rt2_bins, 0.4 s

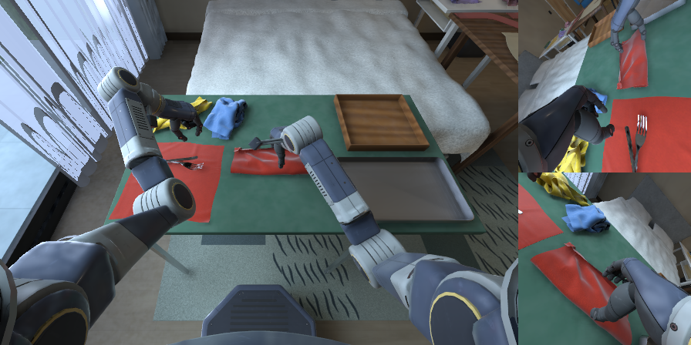R 535 -59 868, 1 0 -100, 98 19 1, 68, tips 15 5 125, 21 88 126, 4 89 125, -13 89 121, -28 91 108. L 576 214 912, 0 0 -100, -50 86 0, 14, tips 15 -26 124, 15 -68 125, 6 -44 74, -10 -40 66, -22 -39 59. Base. Head 0 57. Camera 73 0 1452, 56 0 -83, 0 -100 0

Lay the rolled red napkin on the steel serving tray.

0 124 142 119 127 127 96 72 128 128 128 128 128 128 128 128 128 128 128 128 128 128 128 127 138 128 128 128 133 216 128 128 128 128 128 128 128 128 128 128 128 128 128 128 128 128 128 128 128 128
